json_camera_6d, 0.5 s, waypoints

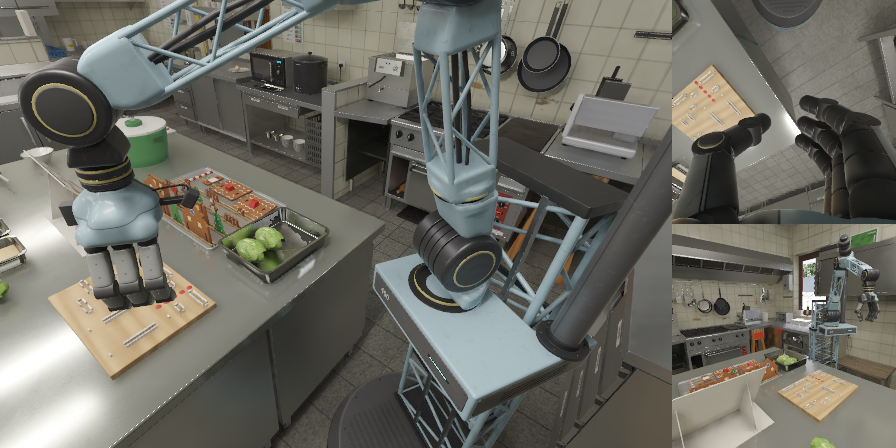R -297 90 537, -3 82 57, 28 55 -79, 35, tips 0 -30 175, 30 28 178, 0 28 178, -30 28 178. Base. Camera 794, 3 -82 -57
{"arm": {"position": [-0.297, 0.090, 0.537], "rotation": [0.959, -0.136, 0.249, 0.282, 0.550, -0.786], "gripper": 0.035, "thumb": [0.000, -0.030, 0.175], "index": [0.030, 0.028, 0.178], "middle": [0.000, 0.028, 0.178], "ring": [-0.030, 0.028, 0.178]}, "base": [0.000, 0.000, 0.000]}

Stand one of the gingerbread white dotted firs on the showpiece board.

{"arm": {"position": [-0.298, 0.090, 0.538], "rotation": [0.959, -0.136, 0.248, 0.282, 0.549, -0.787], "gripper": 0.035, "thumb": [0.000, -0.030, 0.176], "index": [0.030, 0.029, 0.178], "middle": [0.000, 0.029, 0.178], "ring": [-0.030, 0.029, 0.178]}, "base": [0.043, -0.006, -0.268]}
